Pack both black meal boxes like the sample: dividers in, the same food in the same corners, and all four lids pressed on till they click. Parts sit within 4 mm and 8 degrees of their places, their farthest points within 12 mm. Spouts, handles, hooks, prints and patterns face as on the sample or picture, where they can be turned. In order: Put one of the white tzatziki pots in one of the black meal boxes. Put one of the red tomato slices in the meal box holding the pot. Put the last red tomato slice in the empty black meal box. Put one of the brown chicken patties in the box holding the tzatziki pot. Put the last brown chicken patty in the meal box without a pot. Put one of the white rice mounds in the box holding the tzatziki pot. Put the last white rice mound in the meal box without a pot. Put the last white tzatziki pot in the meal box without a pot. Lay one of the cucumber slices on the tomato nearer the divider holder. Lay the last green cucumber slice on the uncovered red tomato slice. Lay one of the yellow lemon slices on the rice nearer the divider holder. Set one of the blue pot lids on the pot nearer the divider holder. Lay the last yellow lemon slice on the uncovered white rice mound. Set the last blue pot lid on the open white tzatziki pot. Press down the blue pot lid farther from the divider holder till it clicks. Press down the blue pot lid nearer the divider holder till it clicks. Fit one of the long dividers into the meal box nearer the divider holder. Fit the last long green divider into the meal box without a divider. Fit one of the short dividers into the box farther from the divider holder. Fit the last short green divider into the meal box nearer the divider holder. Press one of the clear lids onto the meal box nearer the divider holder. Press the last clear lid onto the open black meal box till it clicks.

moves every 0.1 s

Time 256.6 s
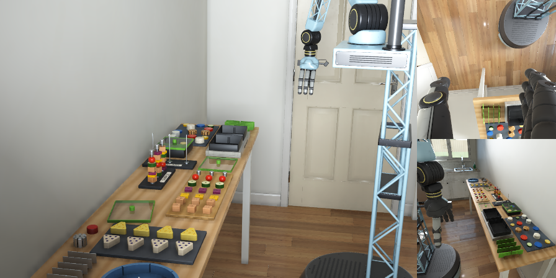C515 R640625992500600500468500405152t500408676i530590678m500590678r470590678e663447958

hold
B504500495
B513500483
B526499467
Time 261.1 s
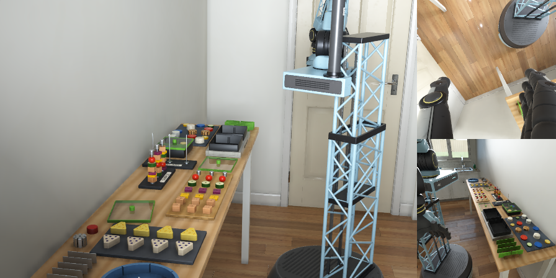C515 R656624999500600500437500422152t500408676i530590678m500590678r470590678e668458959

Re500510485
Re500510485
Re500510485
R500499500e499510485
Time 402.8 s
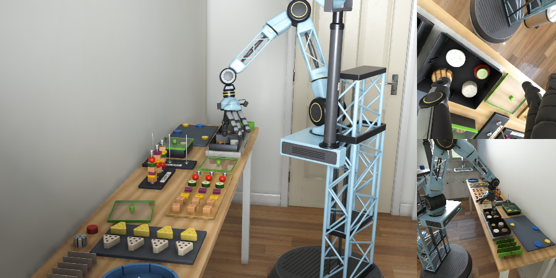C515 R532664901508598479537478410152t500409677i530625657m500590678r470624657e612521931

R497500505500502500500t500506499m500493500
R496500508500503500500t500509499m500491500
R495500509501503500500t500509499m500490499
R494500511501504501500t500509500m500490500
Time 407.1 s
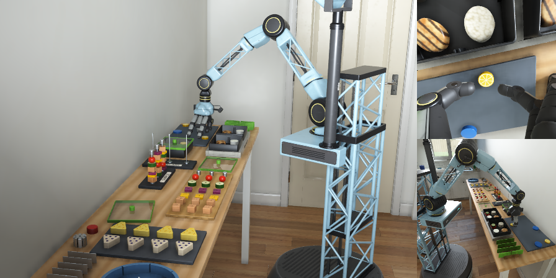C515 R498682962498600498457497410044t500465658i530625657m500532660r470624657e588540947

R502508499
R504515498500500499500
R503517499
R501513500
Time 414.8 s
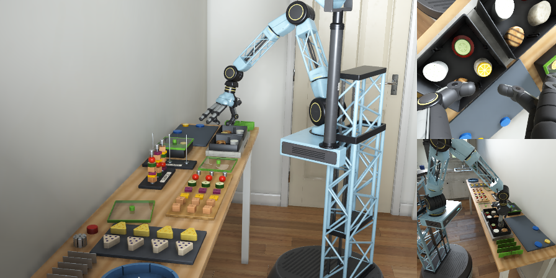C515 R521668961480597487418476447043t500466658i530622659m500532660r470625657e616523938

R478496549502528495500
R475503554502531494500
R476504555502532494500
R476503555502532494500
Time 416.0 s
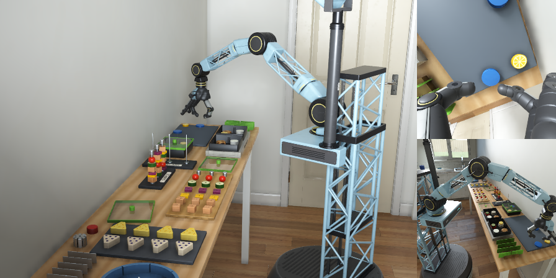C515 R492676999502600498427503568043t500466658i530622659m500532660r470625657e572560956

R496523509
R499514501
hold
hold
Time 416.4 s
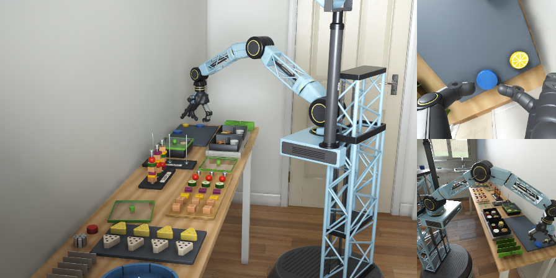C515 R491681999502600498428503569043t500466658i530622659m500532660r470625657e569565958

hold
hold
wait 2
R500505500t500497500m500503500
R500509500t500494505m500506505
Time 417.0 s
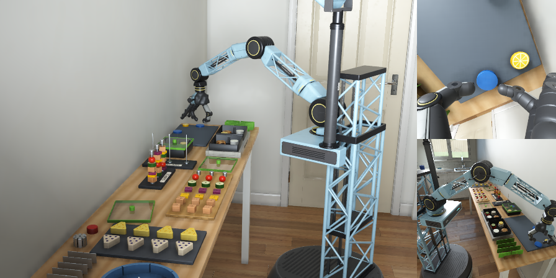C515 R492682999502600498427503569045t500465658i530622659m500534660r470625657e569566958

R500511500
R500510500m500503503
R500510500
R500509500
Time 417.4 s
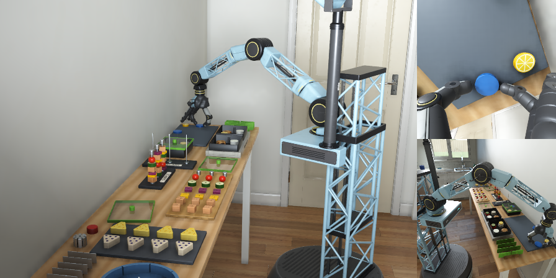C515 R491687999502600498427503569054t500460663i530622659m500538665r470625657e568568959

R500505500t500500499
hold
hold
R500503499t500504495m500496496
R500504499m500495496
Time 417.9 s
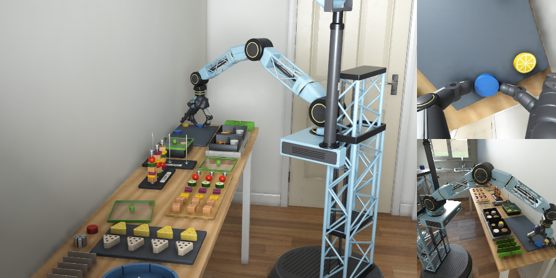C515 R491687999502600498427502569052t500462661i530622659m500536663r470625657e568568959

R500504500t500504497m500495497
Rt500500501m500501500
R501502500t500499503i500501499m500498500r500497502
R501503500t500500503i500497502m500497500r500493506
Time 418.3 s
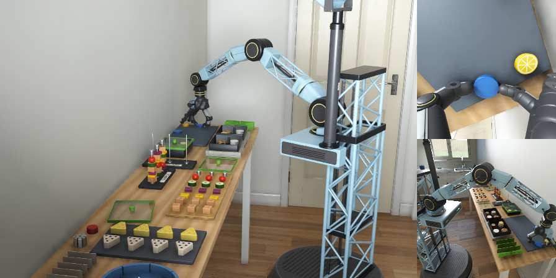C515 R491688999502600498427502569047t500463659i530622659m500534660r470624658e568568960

Rt500502500i500495504m500496499r500493506
R500503500t500502499i500496503m500496499r500492506
Rt500502498i500499501m500496499r500492506
Ri500499501r500492505
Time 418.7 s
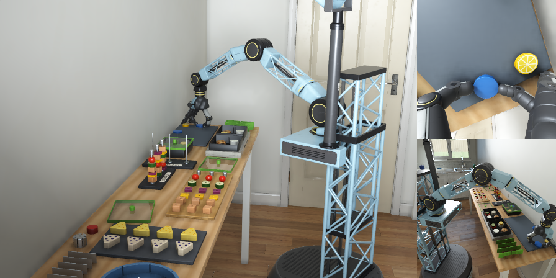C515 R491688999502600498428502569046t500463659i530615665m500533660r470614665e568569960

Rr500493505
R500498500
R500493500r500496502
R500489500
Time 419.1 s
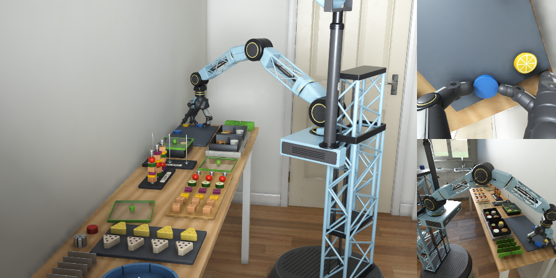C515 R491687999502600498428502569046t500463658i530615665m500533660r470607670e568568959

R500488499
R500492499
R500497500
hold
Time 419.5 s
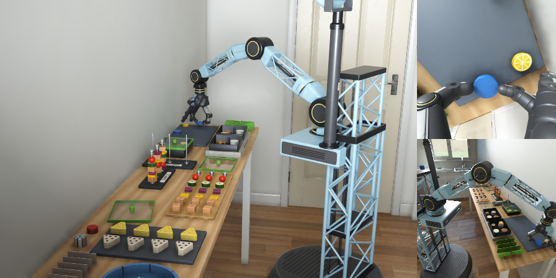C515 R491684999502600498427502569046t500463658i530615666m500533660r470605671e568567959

hold
R501492500
R501482500
R502469498501502500500
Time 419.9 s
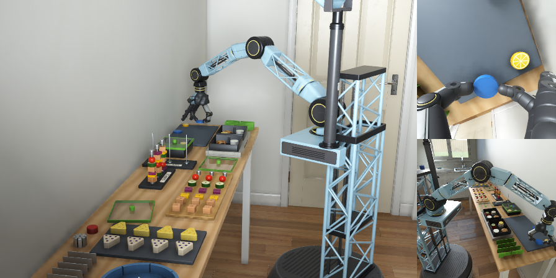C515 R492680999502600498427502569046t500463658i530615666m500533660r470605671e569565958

R505463494501505500500
R515471482501513501500
R527485472502521502500
R534493465503526502500
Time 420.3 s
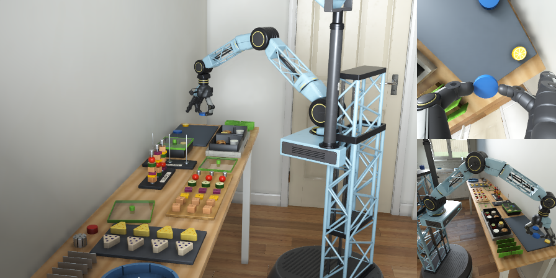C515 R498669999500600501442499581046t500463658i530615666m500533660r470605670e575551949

R536496460504529502500
R539499457504532502500
R541500456504534501500
R541500456504534500500
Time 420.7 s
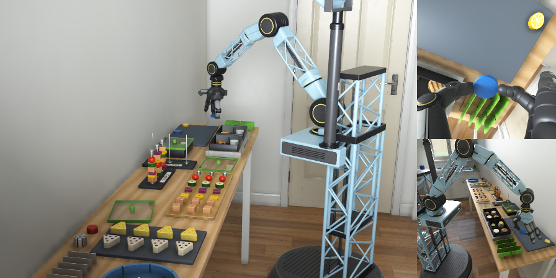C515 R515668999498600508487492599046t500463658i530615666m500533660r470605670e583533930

R540501456505533499500
R539501457505532498500
R537500458504531497500
R535501460503530497500
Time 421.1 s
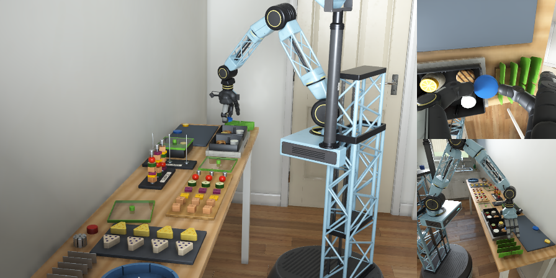C515 R533668985504599515535484592046t500463658i530615666m500533660r470605670e588523910

R534502462503529497500
R533502464503528496500
R524506473502521496500
R514511484501512497500
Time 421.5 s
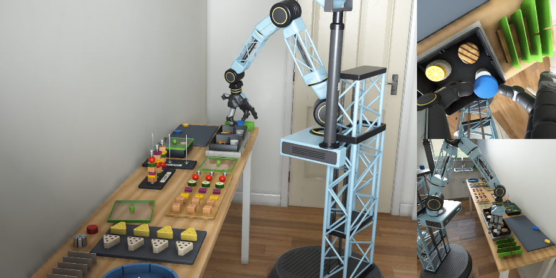C515 R547670970514598516568479570046t500463658i530615666m500533660r470605670e591519898

R506509494500505498500
hold
hold
hold
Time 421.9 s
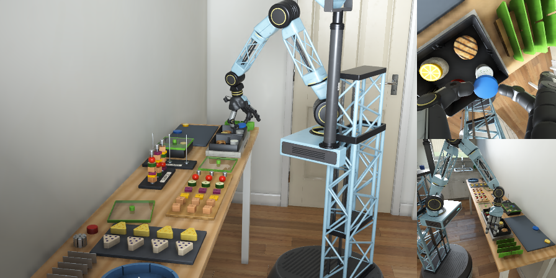C515 R548672968516597516571478567046t500463658i530615666m500533660r470605670e590520898

hold
hold
hold
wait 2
R498504504500499500500
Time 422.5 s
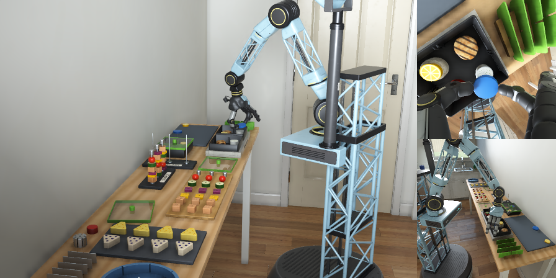C515 R548672968516597516570478567046t500463658i530615666m500533660r470605670e590520898

R497509507500498500500
R497513507500497500500
R498514505
R499512502
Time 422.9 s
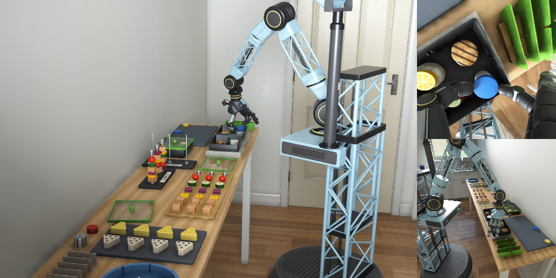C515 R547678971516597516568478570046t500463658i530615666m500533660r470605670e585523900

R499510501
hold
hold
R501500499
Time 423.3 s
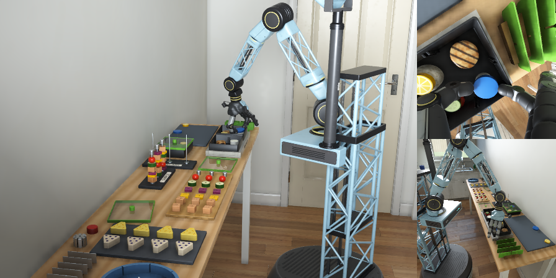C515 R547679971516597516568478570046t500463658i530615666m500533660r470605670e583524901

hold
R500500500m500498499
Rt500501500m500499500
R500499500t500500501m500501500
Rt500499502
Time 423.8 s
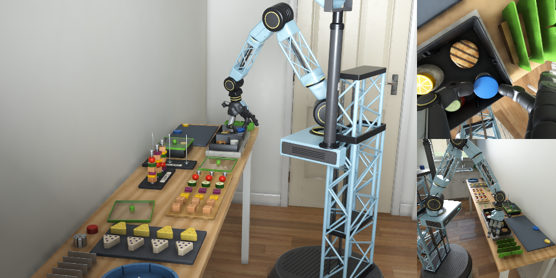C515 R547679971516597516568478570048t500463659i530615666m500534660r470605670e583524901

Rt500499502m500501500
Rt500498503
Rt500499501m500501501
hold
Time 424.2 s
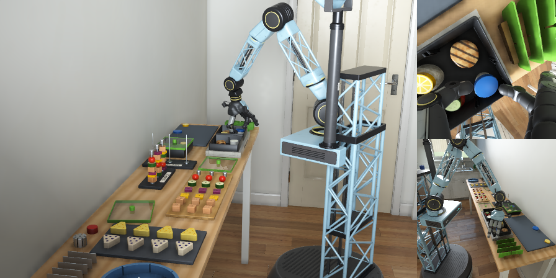C515 R547679971516597516568478570050t500461661i530615666m500535661r470605670e583524901

Rt500500501i500503498m500502503r500505497
Rt500500501i500506495r500512493
R500499500t500500499r500514490
Rt500500499r500510492
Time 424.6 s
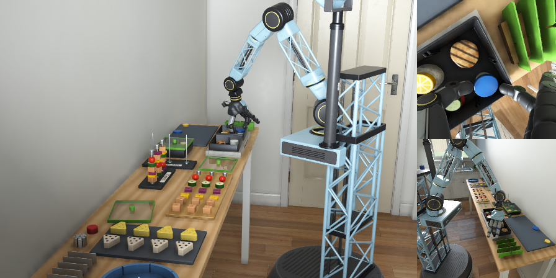C515 R547679971516597516568478570052t500461661i530617663m500536663r470618663e584524901

Ri500505496r500505496
Ri500505496
Ri500505496
R500498500i500504496r500505496
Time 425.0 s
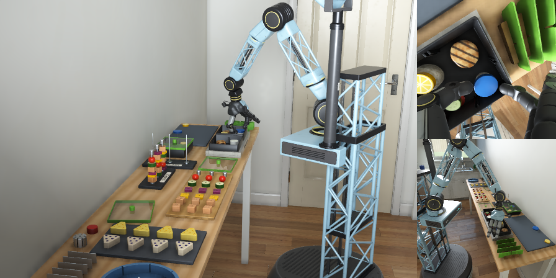C515 R547679971516597516568478570052t500461661i530622659m500537663r470621660e584524901

R500489500r500504496
R499479501500498500500i500503497
R493474505500488500500i500503497
R487476511499477500500
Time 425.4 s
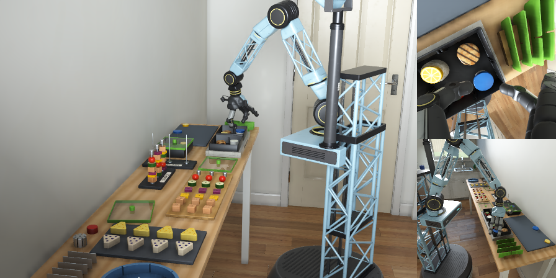C515 R545670972513597518559478578052t500461661i530620661m500537663r470624657e589521899

R481486516499468500500
R478496518499463501500i500503497
R477501519499462501500
R478501519498463501500i500503497
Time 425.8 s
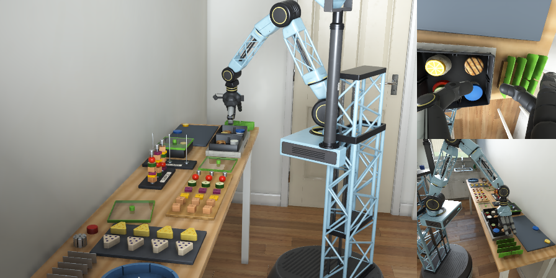C515 R535668980503598520509480598052t500461661i530619662m500537663r470625657e593520906

R479501518498464500500i500503497
R479501519499465500500i500503497
R479501519499464501500i500503497
R479501519498463500500
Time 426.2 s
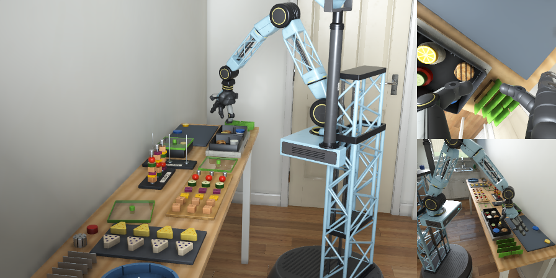C515 R525669988493598516456483588052t500461661i530616664m500537663r470625657e594523918

R478501519498463500500
R477501518498464500500
R478500519499463500500
R477501520499462499500
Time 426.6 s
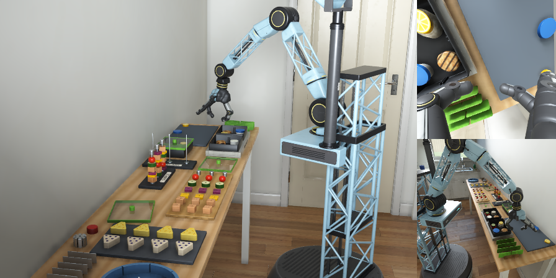C515 R515669996488599508415486551052t500461661i530616665m500537663r470625657e595528932

R477502520499461499500
R476502520499461499500
R477500520500462499500i500506495
R476501519500462499500
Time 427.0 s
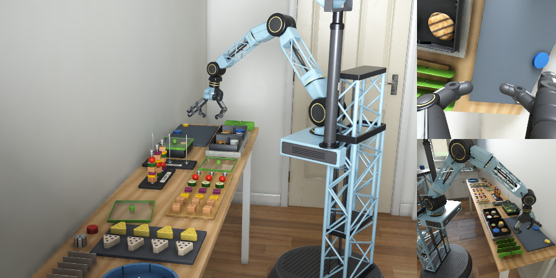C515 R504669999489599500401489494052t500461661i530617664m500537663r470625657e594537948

R476501519500461499500i500505496
R476501520501461498500i500505496
R475501520502462499500i500505496
R475502519501462499500i500505496
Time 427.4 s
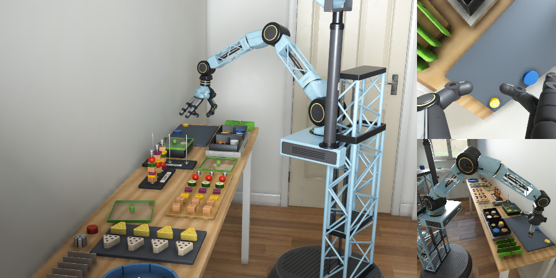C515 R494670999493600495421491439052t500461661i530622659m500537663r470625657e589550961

R476502519501461499500
R476502519502461499500
R476501518503462499500i500502498
R476501518503462500500
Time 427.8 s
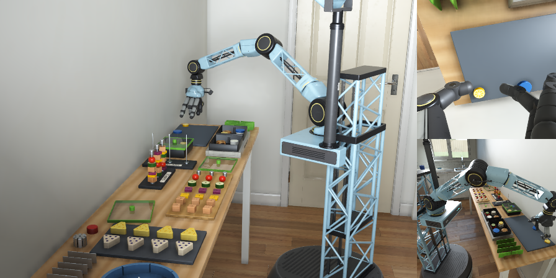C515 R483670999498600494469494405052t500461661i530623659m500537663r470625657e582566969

R475501519502461500500
R476501519502461500500
R477508517503464500500
R480518515503469501500
